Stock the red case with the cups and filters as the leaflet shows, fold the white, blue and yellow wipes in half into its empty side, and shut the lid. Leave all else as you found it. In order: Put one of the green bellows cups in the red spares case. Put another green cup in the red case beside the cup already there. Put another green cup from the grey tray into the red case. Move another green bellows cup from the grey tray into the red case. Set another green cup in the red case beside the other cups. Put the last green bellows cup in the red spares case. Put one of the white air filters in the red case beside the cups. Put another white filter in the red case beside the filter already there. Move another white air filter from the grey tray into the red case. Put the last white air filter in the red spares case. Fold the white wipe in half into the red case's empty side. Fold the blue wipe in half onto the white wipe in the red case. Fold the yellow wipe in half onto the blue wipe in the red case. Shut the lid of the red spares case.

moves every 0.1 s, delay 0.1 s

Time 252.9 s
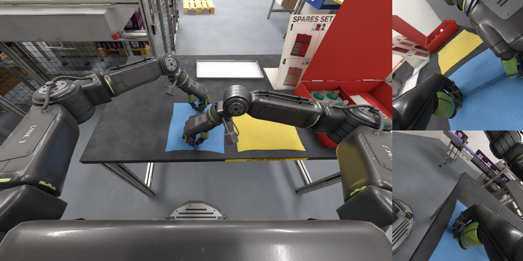C555 R499614314500600500400500500000t516543621i521558624m504558624r488557622l472558609e596569300 L501614358500600500400500500001t516457621i521442624m504440624r488443622l472441609e422560311 E500555

Rt500497501i500499500r500498500l500498500 Lr500502500l500502500
Rt500499501 Lt500501501i500501500
Lm500501500
Lt500507502i500495501m500497501r500493500l500495500
Rt500504499i500496499m500498500r500499500 Lt499499502i500503501m500504501r500505500l500505500
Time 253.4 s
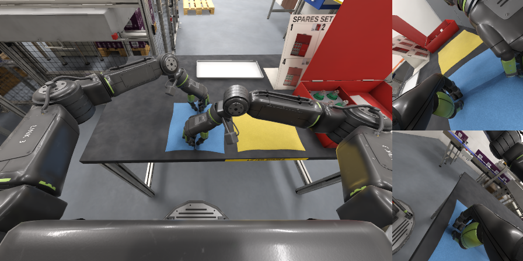C555 R499614314499600500400499500003t515539623i521557625m505558625r488554622l472556609e596569300 L501614358500600500400500500004t516461623i521443625m504441625r488445622l472443609e422560311 E500555

Rt501513495i500491498m500495499 Lt499498501r500505500
Rt503523489i499486495m500493497l500499500 Lt500495500i500504500m500505500r500505500
Rt503522489i499486494m500493497r500498500 Lt500493499i500507499m500502499r500506500l501505500
R500500499t503523489l500498500
